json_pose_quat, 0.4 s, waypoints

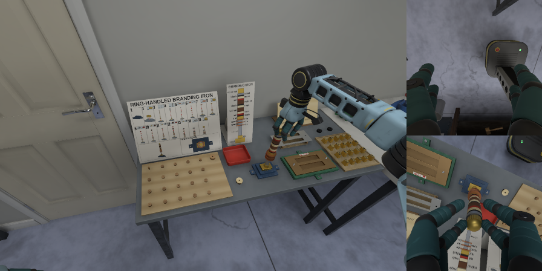R 550 -414 1046, 0 0 -100, -39 92 0, 26, tips 19 -21 131, 19 21 131, -19 18 133, -19 -19 133. L 251 370 1009, 0 0 -100, 0 -100 0, 112, tips 19 66 131, 19 -66 131, -19 -66 131, -19 66 131. Base. Head -12 45. Camera 131 -17 1523, 69 -15 -71, -21 -98 0
{"right": {"position": [0.550, -0.414, 1.046], "rotation": [0.001, -0.199, 0.980, -0.002], "gripper": 0.026, "thumb": [0.019, -0.021, 0.131], "index": [0.019, 0.021, 0.131], "middle": [-0.019, 0.018, 0.133], "ring": [-0.019, -0.019, 0.133]}, "left": {"position": [0.251, 0.370, 1.009], "rotation": [0.001, 1.000, 0.000, -0.001], "gripper": 0.112, "thumb": [0.019, 0.066, 0.131], "index": [0.019, -0.066, 0.131], "middle": [-0.019, -0.066, 0.131], "ring": [-0.019, 0.066, 0.131]}, "base": [0.000, 0.000, 0.000], "head": [-0.208, 0.784]}

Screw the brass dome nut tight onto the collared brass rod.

{"right": {"position": [0.552, -0.397, 1.045], "rotation": [0.000, 0.292, 0.956, -0.004], "middle": [-0.019, 0.008, 0.130], "ring": [-0.019, -0.009, 0.131]}, "left": {"position": [0.251, 0.369, 1.009]}}
